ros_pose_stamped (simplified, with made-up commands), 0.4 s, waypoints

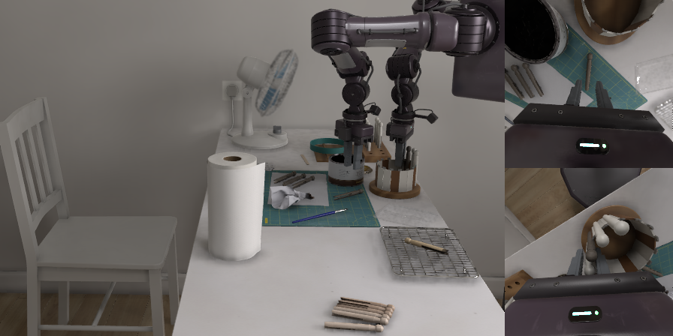R 322 -41 77, 0 0 -100, -21 98 0, 21. L 385 142 102, 0 0 -100, -95 32 -1, 26. Base. Camera -503 1811 687, 57 -76 -31, -80 -60 0
right_pose: {position: {x: 0.3218, y: -0.0410, z: 0.0770}, orientation: {x: -0.104, y: 0.995, z: 0.001, w: 0.002}}
right_gripper: {position: 0.0214}
left_pose: {position: {x: 0.3848, y: 0.1422, z: 0.1018}, orientation: {x: -0.585, y: 0.811, z: -0.003, w: 0.001}}
left_gripper: {position: 0.0259}
base: {forward: 0.0000, left: 0.0000, turn_left: 0.000}

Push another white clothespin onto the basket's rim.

right_pose: {position: {x: 0.3286, y: -0.0460, z: 0.1488}, orientation: {x: -0.102, y: 0.995, z: -0.001, w: 0.001}}
left_pose: {position: {x: 0.4011, y: 0.1893, z: 0.0445}, orientation: {x: -0.585, y: 0.811, z: -0.003, w: 0.002}}
base: {forward: 0.0002, left: -0.0001, turn_left: 0.000}
